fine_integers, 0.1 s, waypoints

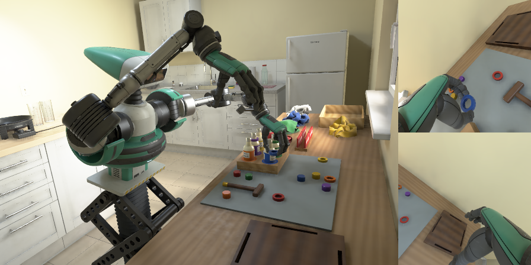R 534 -141 380, -1 0 -100, 100 0 -1, 96, tips 15 -12 123, 21 106 124, 4 106 125, -13 107 122, -28 104 102. L 544 202 134, 1 -1 -100, -96 27 -1, 33, tips 15 -22 124, 23 -70 125, 6 -69 125, -10 -41 58, -21 -40 52. Base. Camera 789 -793 509, -48 84 -27, 88 47 -8
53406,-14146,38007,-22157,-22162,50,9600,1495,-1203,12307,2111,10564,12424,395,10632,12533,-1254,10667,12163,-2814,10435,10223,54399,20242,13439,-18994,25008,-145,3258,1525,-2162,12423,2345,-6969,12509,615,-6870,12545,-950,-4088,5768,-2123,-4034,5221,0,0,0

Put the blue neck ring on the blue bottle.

53340,-14195,38101,-22211,-22208,11,9600,1492,-1200,12307,2112,10562,12425,393,10631,12533,-1256,10666,12164,-2815,10434,10224,52480,25288,15951,-19605,24571,-123,1836,1612,-3670,12077,2246,-6180,12336,594,-6151,12249,-1051,-4179,5678,-2089,-4041,5202,4,54,0
